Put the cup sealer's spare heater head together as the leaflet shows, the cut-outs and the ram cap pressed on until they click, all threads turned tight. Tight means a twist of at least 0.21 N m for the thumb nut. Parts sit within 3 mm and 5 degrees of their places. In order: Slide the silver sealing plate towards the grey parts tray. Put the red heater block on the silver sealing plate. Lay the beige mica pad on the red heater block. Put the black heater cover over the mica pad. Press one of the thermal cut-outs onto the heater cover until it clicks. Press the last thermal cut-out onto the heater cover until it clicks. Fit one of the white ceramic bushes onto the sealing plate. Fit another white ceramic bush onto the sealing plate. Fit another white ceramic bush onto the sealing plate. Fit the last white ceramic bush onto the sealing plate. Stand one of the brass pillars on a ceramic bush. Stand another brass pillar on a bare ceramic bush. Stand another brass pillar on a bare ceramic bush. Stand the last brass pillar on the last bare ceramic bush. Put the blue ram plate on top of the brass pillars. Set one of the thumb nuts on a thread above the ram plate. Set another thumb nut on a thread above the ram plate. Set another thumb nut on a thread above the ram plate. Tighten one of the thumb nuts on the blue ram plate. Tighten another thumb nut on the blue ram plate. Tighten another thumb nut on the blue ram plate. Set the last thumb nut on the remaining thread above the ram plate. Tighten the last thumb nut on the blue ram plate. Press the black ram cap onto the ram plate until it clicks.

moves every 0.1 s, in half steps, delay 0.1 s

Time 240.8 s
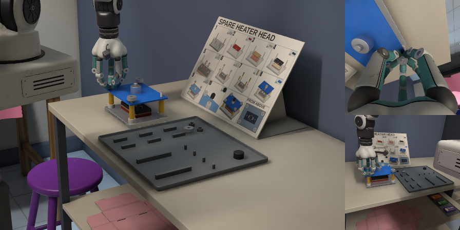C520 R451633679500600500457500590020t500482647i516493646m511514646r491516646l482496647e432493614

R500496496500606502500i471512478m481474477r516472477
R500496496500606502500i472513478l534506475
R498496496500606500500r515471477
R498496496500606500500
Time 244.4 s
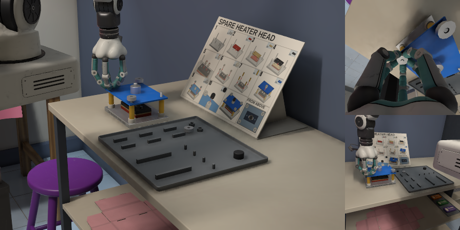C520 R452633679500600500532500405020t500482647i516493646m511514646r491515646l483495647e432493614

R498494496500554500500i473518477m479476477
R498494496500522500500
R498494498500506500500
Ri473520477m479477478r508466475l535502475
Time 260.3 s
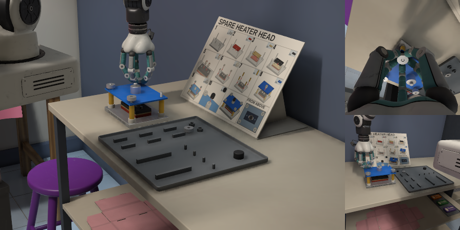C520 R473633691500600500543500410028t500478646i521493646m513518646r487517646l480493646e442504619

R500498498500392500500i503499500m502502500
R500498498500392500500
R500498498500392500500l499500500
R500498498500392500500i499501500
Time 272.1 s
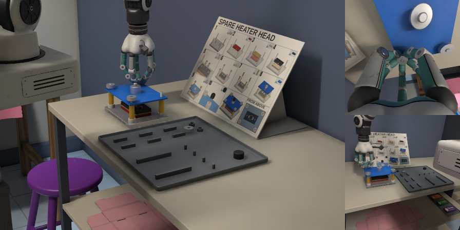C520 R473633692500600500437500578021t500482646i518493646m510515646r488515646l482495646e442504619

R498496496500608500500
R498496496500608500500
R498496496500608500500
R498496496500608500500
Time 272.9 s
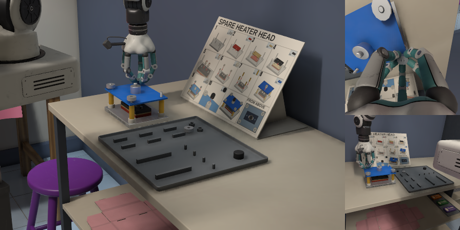C520 R473633691500600500580500560021t500482646i518494646m511515646r488515646l482495646e442504619

R498496496500608500500
R498496496500608500500
R498496498500608500500
R500496498500608500500
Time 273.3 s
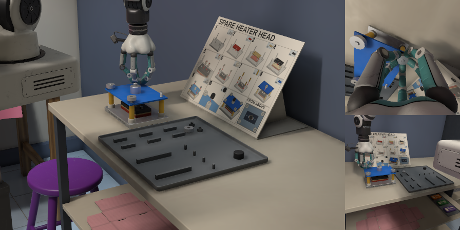C520 R473633691500600500599500484021t500482646i518493647m511515646r489515646l483495646e442505619

R500496498502608500500
R498496496502610500500
R498496496500610500500
R500496498500608500500l516501492
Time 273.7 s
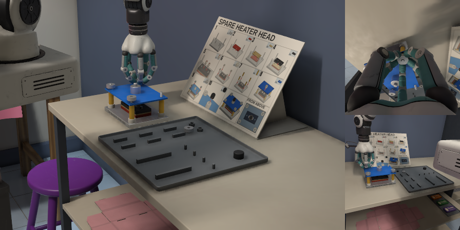C520 R473633691500600500556500417021t500482646i519493647m512515646r489515646l483495646e442504619

R500496498500608500500
R500496496500600500500
R500496496500564500500
hold
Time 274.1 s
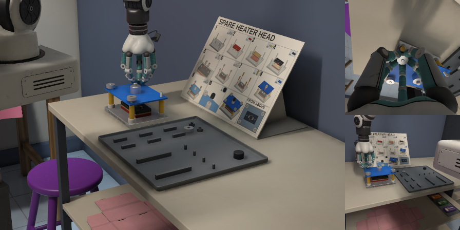C520 R473633692500600500486500401021t500482646i519493647m512515646r489515646l483494646e442505619

R498496496500504500500
hold
hold
R500496496500498500500t500507496i489505494m492491494r507492495l512501494
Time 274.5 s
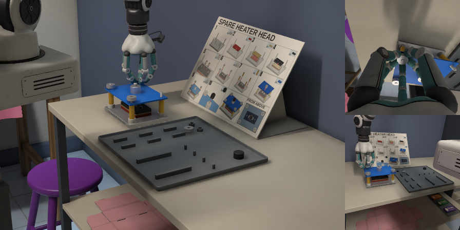C520 R473633692500600500481500402021t500481646i519493647m512515646r489515646l483494646e442504619

R500496496500492500500t500503499i496502498m497497498r502497498l504500498
R500496496500474500500t500499500i501500500m501500500r500501500l499500500
R500496498500454500500m501500500r500501500
R498496498500426500500m501500500r500501500
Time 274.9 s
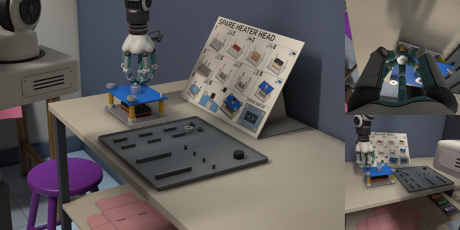C520 R473633691500600500500500400024t500479647i520492647m512516647r488516646l481494647e442504619

R498498498500406500500t500500499i501500500m501501500l499500500
R500498498500396500500t500497499i502499499m502502499r499503499l497499499
R500498498500394500500t500495499i504498499m503504499r498505499l495498500
R500498498500392502500t500496500i503499500m503504499r498504500
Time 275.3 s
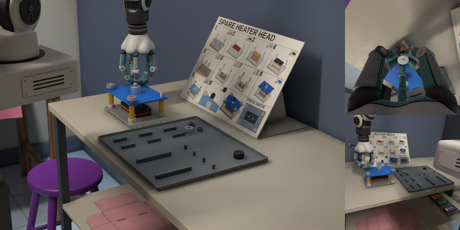C520 R473633692501600500567500426030t500477646i522492646m514518646r487518646l479493646e442504619

R500498496500392502500t500498501m502503500
R502498496500394500500i501501500m500501500r499501501
R500496498500394500500
R500496498500394500500
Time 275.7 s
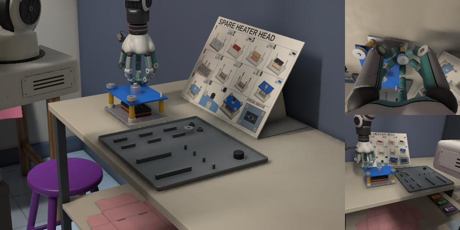C520 R473633691500600500600500496035t500475647i524492646m515521646r485521646l476492647e442505619

R500498496500394500500
R500498496500394500500m500500501
R500498498500394500500
R500498498500394500500
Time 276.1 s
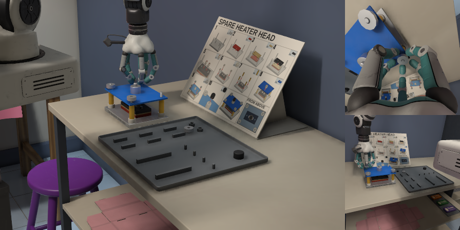C520 R473633691500600500573500568035t500475647i524492646m515521647r485521647l476492647e442505619

R500498498500392500500
R500498496500392500500
R500496496500394500500
R500496498500394500500
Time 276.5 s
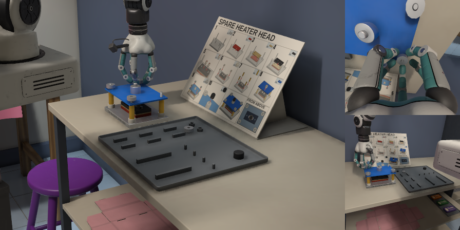C520 R473633691500600500503500600035t500475647i524492646m515521647r485521647l476492647e442504619

R500498498500394500500
R500498498500394500500
R500498498500394500500
R500498496500394500500
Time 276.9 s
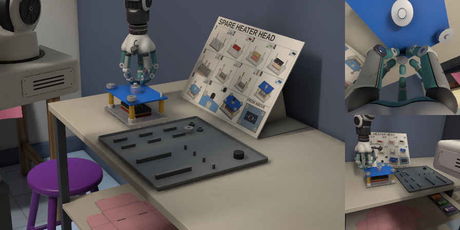C520 R473633692500600500431500573035t500475647i524492646m515521647r485521647l476492647e442505619

R498498496500394500500
R500496498500398500500
R500498498500432500500
hold
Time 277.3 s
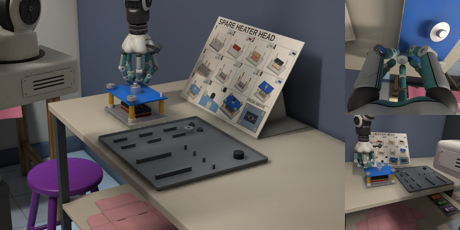C520 R473633692500600500401500513035t500475647i524492646m515521647r485521647l476492647e442505619

R500498496502496500500
hold
R500496498500500500500
hold
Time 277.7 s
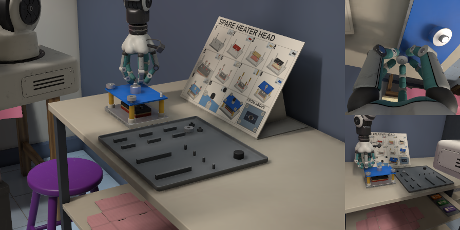C520 R473633691500600500401500511035t500475647i524492646m515521647r485521647l476492647e442504619

hold
R500498496500502500500t500502500i499500500m499498500r500499500l501501500
R500498496500506500500t500505500i496501500m497495500r503496500l505502500
R500498496500524500500t500508500i493502500m495493500r505493500l508503500
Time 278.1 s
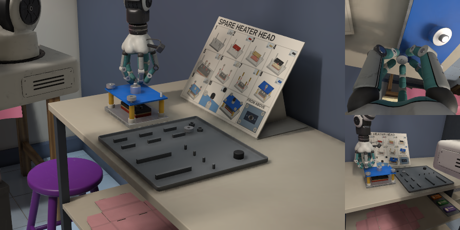C520 R473633691500600500401500513032t500477647i523492646m514519647r486520647l477493647e442505619

R500498498500546500500t500505500i490503500m496495499r506492500l505502500
R500498498500574500500t500501500i495502500m496495500r503496500l501500500
R498498496500596500500t500503499i499500500m498498499r501498499l503500499
R498498496502604500500t500512494i488504492m490487492r508488492l516504492
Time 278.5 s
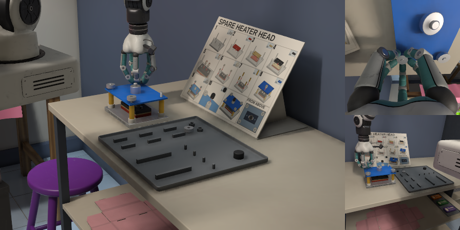C520 R473633691500600500420500560024t500479648i518494648m512516648r489516648l480494648e442505619

R500500496500606500500t500521488i476508483m484478482r515479482l527508482
R500498496500608500500t500526484i470510477m480473475r520473476l534511475
R500496498500608500500m480473475r520473476
R498496496500606500500l532511476
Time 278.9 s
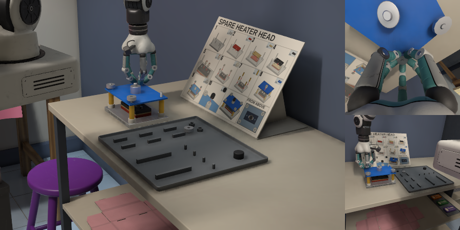C520 R473633691500600500486500599020t500482646i517496646m512514647r490515646l483494646e442505619

R498496496500606500500m479474476r519473476l531512477
R498496496502606500500i470508478
R500496496502606500500
R500496496500608500500
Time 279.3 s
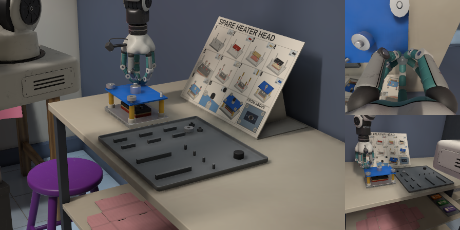C520 R473633691500600500560499580020t500482646i517496646m512514647r490515646l483494646e442504619

R500496496500608502500
R500496496500606502500t500523485i470507478m477474475
R498496496500602500500
R498494496500586500500
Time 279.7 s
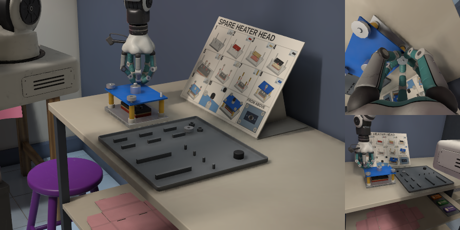C520 R473633692500600500599500514020t500482646i517495646m512514647r490515646l483494646e442505619

R498494496500562500500
R498496496500534500500
hold
Rm476475475
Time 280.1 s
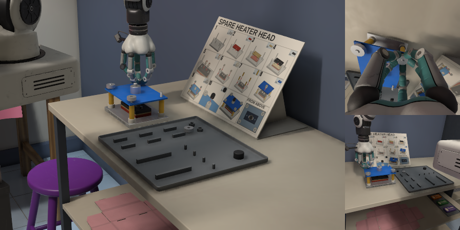C520 R473633692500600500599500484020t500482646i517495646m512514647r490515646l483495646e442505619

hold
R500494496500506500500
R500494496500540500500
R498494496502568500500
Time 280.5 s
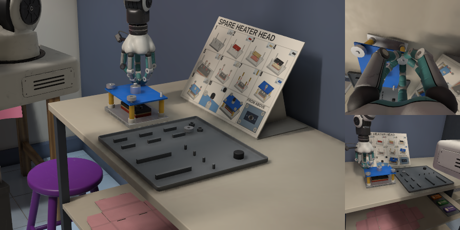C520 R473633692500600500596500472020t500482646i517495646m512514647r490515646l483495646e442505619

R498494496502552500500
R498494496500522500500
Ri470507478m475476475r518472476l530511477
hold
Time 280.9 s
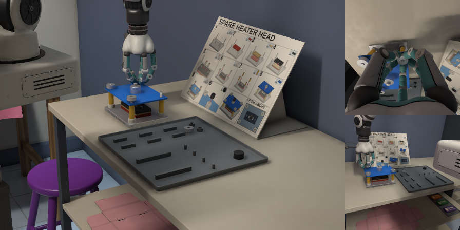C520 R473633692500600500587500450021t500482646i517495646m512514647r491516646l483495646e442505619

R500494496500506500500
R500494496500538500500
R498494496500568500500
R498494496500554500500i471509478m475475475r516471476
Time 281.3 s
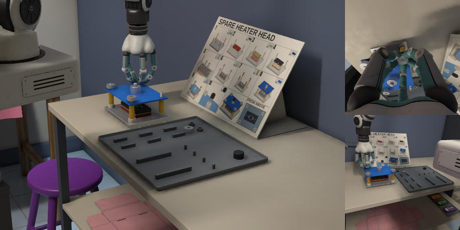C520 R473633692500600500571500430021t500482646i516492646m511515647r493517646l482498646e442505619

R500494496500522500500i472512478r513469476l531506478
Ri473514479m475476475r511468476l532503478
R498494496i474515479l532502478
R498494496502506500500
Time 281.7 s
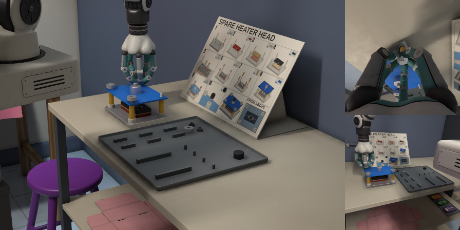C520 R473633692500600500564500423020t500482646i515491645m512514646r494517646l482499646e442505619

R498494496502540500500i474517479m475477475r510467476l533501478
R498494496500570500500
R498494496500554500500i474518479r509466476l533500478
hold
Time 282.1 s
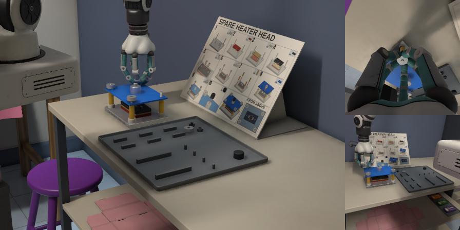C520 R473634692500600500535500406020t500482646i515491645m512513646r494517646l482499646e442504619

Rt501524485i475520479m474478476r508465476l534498478
hold
R498494496500508502500t501524485i475521479r507465476l534497478
R498494496500542502500
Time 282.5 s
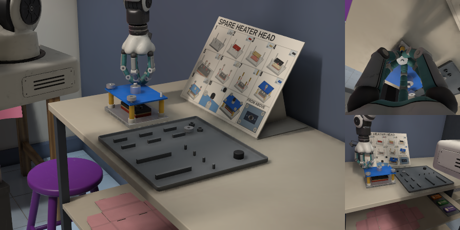C520 R473633692500600500532500405020t500482647i515491645m511513646r493516646l482498646e442504619

R498494496500570500500t501524484i476522478r507465475l534498477
R498494496500554500500
R498494498500522500500t501524484i476523478m475479476r506464475l535497476
hold
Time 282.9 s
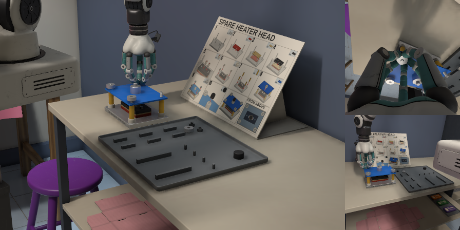C520 R473633691500600500499500400019t500482646i515491645m511513646r493516646l482497646e443505619

Rt501524485i476524478r505463475l535496477
Rt501519489i479518483m483481484r506470481l528500482
Rt500507497i493506496m493494496r503490496l510499496
R498494498500498500500t500499500i501500500m500501500r500501500l500501500
R498494498500478500500r499500500l499500500
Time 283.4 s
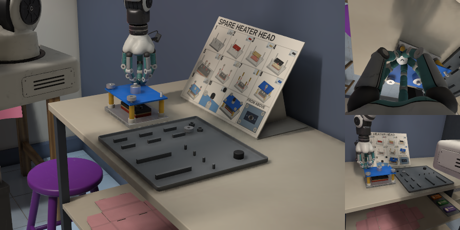C520 R473633691500600500499500400021t500481647i516490646m513513647r494517646l482497647e442505619

R498496496500454500500t500500499m499501499r498500499
R498496496500428500500t500500499i500501499m499500499l499499499
R498496498500406500500t500498499i501499499m501501499r498502499l498499499
R500498498500398500500t500495499i504499499m503503499r496504500l494497499
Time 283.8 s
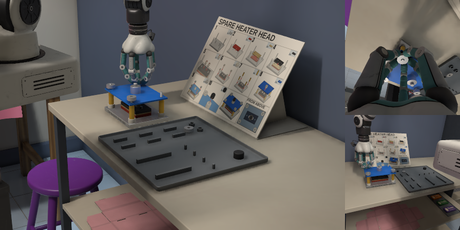C520 R473633691500600500539500408025t500479647i520491647m513517647r492518646l480497646e442504619

R500498498500396500500t500495500i505500499m503504499r495503501l495496500
R500498498500394500500t500497500i505501500m502504500r495501501l497497501
R500498498500396500500i502501501m500502501l499498501
R502498496500426500500
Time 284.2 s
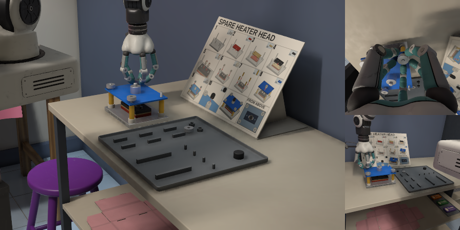C520 R473633692500600500593500462035t500474646i524491646m516520646r487521646l475493646e442505619

R502498496500468500500i500501501r499500500
hold
hold
Rt500502500i498501500m498497500r501498500l503500500
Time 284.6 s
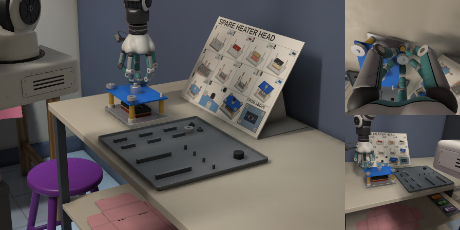C520 R473633691500600500599500485035t500474646i524492647m515521647r485521646l475493647e442505619

R498496498502506500500t500505500i494502500m496495500r503495500l506501500
R500496498502524500500t500508501i491503500m494492500r505492500l509503500
R500496496500548500500t500510501i495502500m496495500r503496500l505502500
R500498496500574502500t500505500i494502500m499499499l506502500
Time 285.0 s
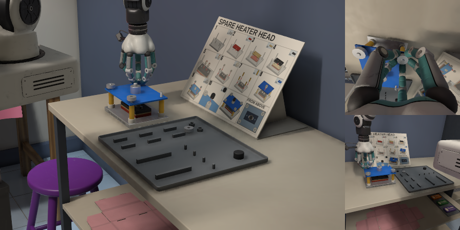C520 R473633692500600500594500467024t500481648i519493648m513516648r489516647l481494648e442504619

R498500496500590500500t500505497i492503496m493493495r504493496l508502496
R500500496500582500500t500512491i481507488m483483486r510482488l518505489
R500498496500562500500t500519487i474512481m479476480r514474481l525506482
R500498496500534500500t500519488i475515481m479478480r513473481l526504482
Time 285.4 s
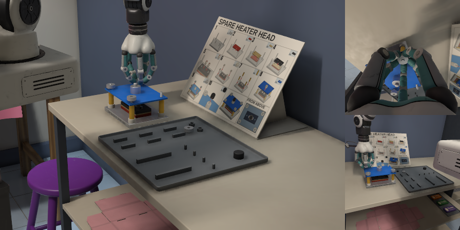C520 R473633691500600500562500421021t500482646i515489646m514513647r493518646l483498646e442505619

Rt500522486i473519478m475477477r513470478l530503479
Rt500522485i473521476m473477476r512469477l531501479
Ri473522476m473477475r512468477
Rr511468477l531500479
Ri473523476m472477475r511467476l532499478
R500496498500514500500i474524475m472478475
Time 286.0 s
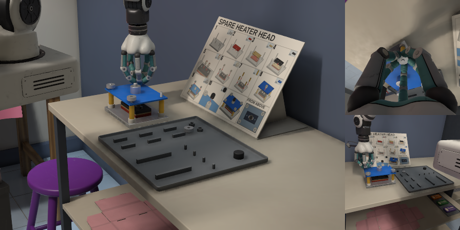C520 R473633691500600500558500419020t500483646i515489646m514512646r492517646l483498646e442505619

R500496498500538500500i474525475r511468476l532498478
R500494496502542500500
R500494496502526500500i475527476m470479475r514470477l533495478
Ri475528475m469480475l533493478
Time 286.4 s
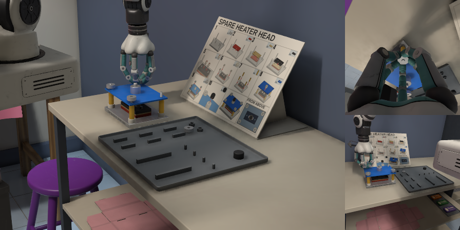C520 R473633692501600500540500408020t500483645i514489646m515511646r490514646l484499645e442504619

Ri475529475m468480475l533491478
hold
R502494496500516502500i476530475m467481475l533490478
R502496496500540502500t501521486m467481474r514470476l533489477
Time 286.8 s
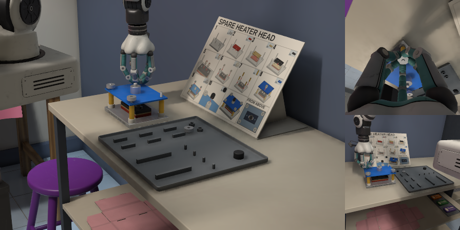C520 R473633692500600500537500407020t500483645i514489646m515512646r490514646l484499645e442504619

R502496496500544500500t501521486m466481474l534488477
hold
R500494496500510500500t501521486i476531475m466482474l534487477
hold
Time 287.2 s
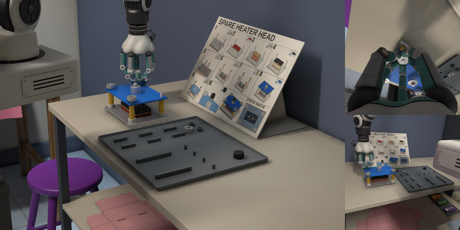C520 R473633692500600500520500402020t500483645i514489646m515512647r490514646l484498645e442505619

Rt501521486m464483473l534485477
Rt500511494i484516488m481486488r508484490l521497489
R502496496502502500500t500499500i499500500m500499500r500499500l501500500
R502496496500490500500i501500500m500501500r499500500l499500500
R502496496500470500500r499500500
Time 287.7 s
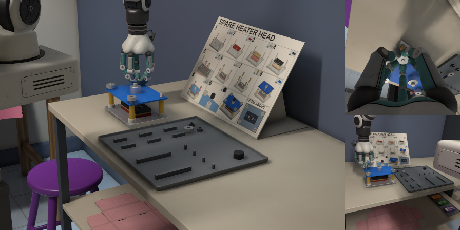C520 R473633691500600500523500403023t500480646i515486647m517512647r490516646l482499646e442504619

R500498498500442500500t500501499i501502499m499502499r499500499l500499499
R500496498500414500500t500500499r500501499l500499499
R500496496500398500500t500496499i505500499m503504499r498504499l496498499
R500498496500394500500t500493500i508501500m502507500r498506500l494496500
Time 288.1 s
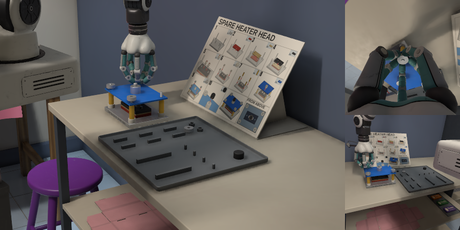C520 R473633691500600500572500431027t500479646i518488646m517515646r488517646l480496646e442504619

R500498496500392500500t500493500i509502500m501507500r497505500l493495500
R500498498500392500500t500497501i505503501m499504501r498502501l496496501
R500498498500392500500m498501500l499498501
R500498498500392500500
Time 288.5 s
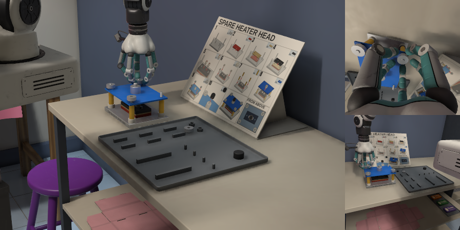C520 R473633691501600500600499504037t500473646i526491647m517521647r485521646l474492646e442504619

R500498498500392500500i499501500
R500498498500392500500m499500500
R500498496500392500500
R500496496500392500500
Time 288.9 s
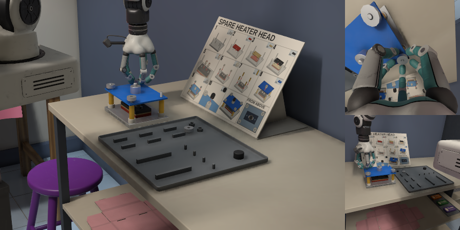C520 R473633691500600500567500575036t500474646i525492647m515521647r485521647l475492647e442504619

R500496498500392500500
R500498498500392500500
R498498498500392500500
R500498496500392500500
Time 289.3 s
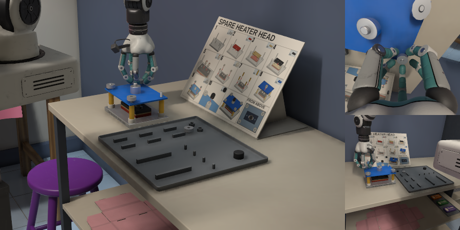C520 R473633692500600500493500600036t500474646i525492647m515521647r485521647l475492647e442504619

R500498496500390500500
R500498498500390500500
R500496498500392498500
R500496498500392498500
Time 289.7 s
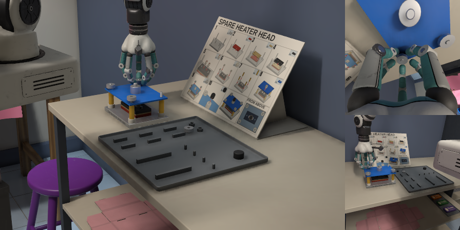C520 R473633691500600500423500564036t500474646i525492647m515521647r485521647l475492647e442505619

R498488492500412500500
R497470482500450500500
R498458470500470500500
R498458458500470500500
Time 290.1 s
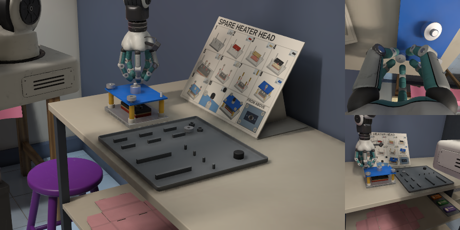C520 R473628688500600500403500522036t500474646i525492647m515521647r485521647l475492647e442500616

R495466448500466500500
R495472444500464500500
R497478442500462500500
R497482442500460500500
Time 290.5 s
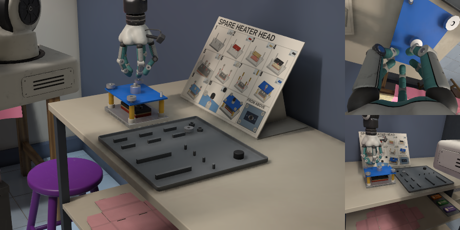C520 R472622677500600501400500496036t500474646i525492647m515521647r485521647l475492647e440490609

R495484442500460500500
R495486442498460500500
R495490442498462500500
R495492442500462500500
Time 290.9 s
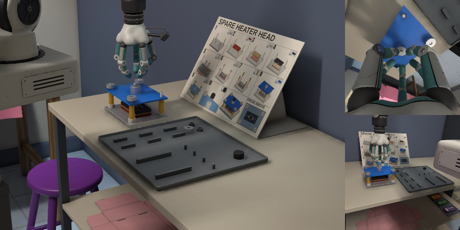C520 R471620665500600500406500466036t500474646i525492647m515521647r485521647l475492647e439484602

R495494442500460500500
R495498442500460500500
R495502446500462500500
R495504450498466500500
